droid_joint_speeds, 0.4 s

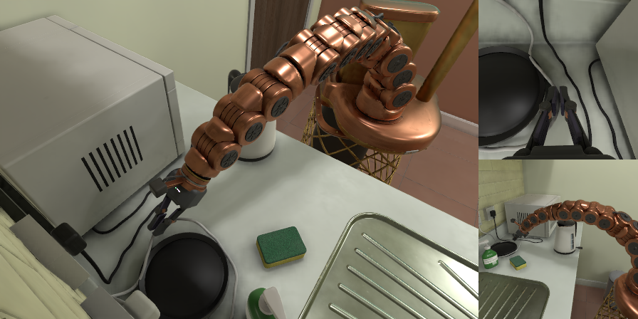R joints 67 20 -17 11 14 9 170, 662 -584 44, 51 -49 -71, -54 -82 17, 5. Torso joints 546. Camera 927 -382 600, -66 -8 -75, -16 99 4

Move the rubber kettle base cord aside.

[-0.22, 0.02, 0.16, 0.04, -0.15, -0.05, -0.11, 0.95, 0.001]
